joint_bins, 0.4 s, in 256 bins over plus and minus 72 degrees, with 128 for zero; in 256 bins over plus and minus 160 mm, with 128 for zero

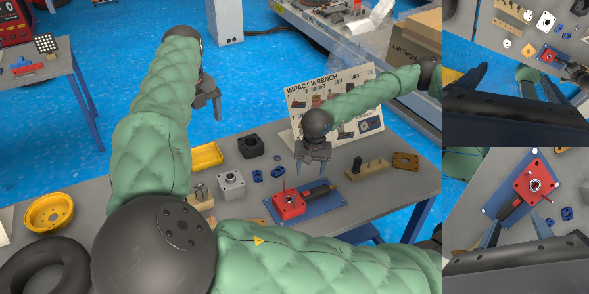R joints 83 26 -87 120 -96 93 -44, 587 59 160, 1 0 -100, 67 74 1, 63. L joints -14 129 27 110 128 -84 33, 638 414 502, 0 0 -100, 0 -100 0, 110. Torso joints 661. Camera 3 675 1035, 66 -33 -67, -52 -85 -9

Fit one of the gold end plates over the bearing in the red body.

128 146 127 140 128 127 126 164 128 128 128 128 128 128 128 255 128
